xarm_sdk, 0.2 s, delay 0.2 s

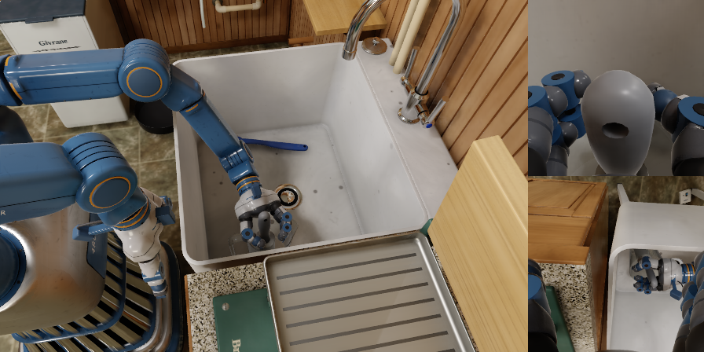R 368 -171 414, 10 0 -100, 0 100 0, 115, tips 0 -72 116, 15 70 117, -15 70 117. L 576 -86 174, 23 -96 -13, -97 -23 2, 34, tips 0 29 116, 16 -28 117, -15 -27 117. Camera 487 -441 1009, 10 52 -85, 98 -17 1
right.set_servo_cartesian([367.6, -170.7, 414.0, -179.9, 5.7, -180.0])
right.set_gripper_position(850)
right.move_thumb(0.0, -71.6, 115.7)
right.move_index(15.3, 70.4, 117.4)
right.move_middle(-15.3, 70.4, 117.4)
left.set_servo_cartesian([576.1, -86.5, 174.4, 173.4, -82.2, -70.1])
left.set_gripper_position(251)
left.move_thumb(0.0, 29.0, 115.9)
left.move_index(15.6, -28.0, 117.4)
left.move_middle(-14.9, -26.9, 117.0)

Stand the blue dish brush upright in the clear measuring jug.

left.set_servo_cartesian([575.5, -84.6, 175.0, 173.6, -82.2, -70.2])
left.set_gripper_position(315)
left.move_thumb(0.0, 33.8, 115.9)
left.move_index(15.6, -32.4, 117.4)
left.move_middle(-14.9, -32.3, 117.1)
